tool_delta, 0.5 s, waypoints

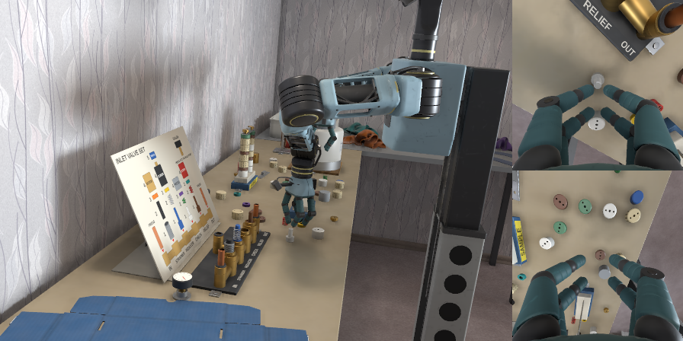R 270 367 1834, 0 100 0, 100 0 -5, 31, tips 19 -24 131, 19 23 131, -19 23 131, -19 -23 131. L 152 488 1329, 0 100 0, -46 0 89, 11, tips 18 15 129, 19 -13 128, -19 -12 128, -19 12 128. Base. Camera 1348, 2 25 97, 100 -7 0

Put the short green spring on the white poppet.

R500500500500500500501i500500500m500500500r500500500 L497501520500499501513t500505502i500492503m500492503r500508503 B500500500
